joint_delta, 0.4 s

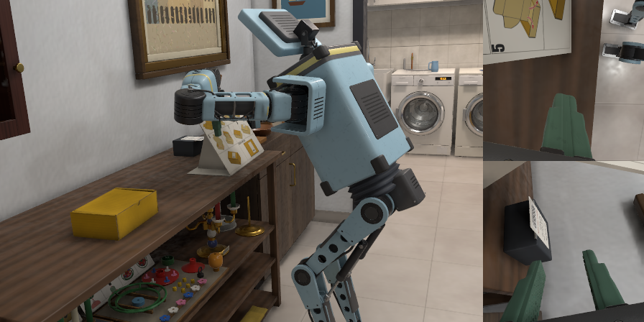R joints 116 58 -114 79 -146 -41 142, 654 -281 939, 57 82 -4, 4 2 100, 40. L joints 124 53 -80 123 103 -93 -20, 412 197 982, -2 -13 -99, -100 3 1, 0. Torso joints 377. Base. Camera -691 1704 1344, 54 -81 -25, -84 -54 -5

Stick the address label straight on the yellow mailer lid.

R544381424456529581610500 L500501500500500501499500 B500500500
